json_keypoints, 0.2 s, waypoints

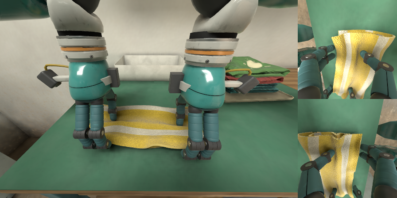R 324 -78 30, -10 0 -99, -99 -1 10, 62, tips 0 -41 145, 12 39 147, -12 39 146. L 341 95 32, -10 0 -99, 99 1 -10, 63, tips 0 41 146, 12 -39 147, -12 -39 147. Base. Head 0 36. Camera 194 0 217, 81 0 -58, 0 -100 0
{"right": {"points": [336.6, -78.5, 149.6, 365.1, -77.7, 25.9, 283.1, -78.5, 34.5], "thumb": [0.0, -40.7, 145.4], "index": [11.5, 38.8, 146.7], "middle": [-11.5, 38.9, 146.4]}, "left": {"points": [353.2, 94.6, 151.0, 382.3, 95.4, 27.4, 300.2, 94.5, 35.7], "thumb": [0.0, 41.0, 145.9], "index": [11.5, -38.6, 146.9], "middle": [-11.5, -38.7, 146.8]}, "base": [0.0, 0.0, 0.000], "head": [0.002, 0.621]}

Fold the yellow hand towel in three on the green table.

{"right": {"points": [331.0, -78.6, 149.2, 365.4, -77.8, 25.7, 275.6, -78.6, 33.6], "thumb": [0.0, -47.0, 145.3], "index": [11.5, 39.7, 146.7], "middle": [-11.5, 39.5, 146.4]}, "left": {"points": [349.1, 94.5, 150.5, 381.5, 95.3, 27.0, 294.7, 94.4, 35.0], "thumb": [0.0, 44.3, 145.7], "index": [11.5, -39.5, 146.8], "middle": [-11.5, -39.7, 146.7]}, "head": [0.003, 0.620]}
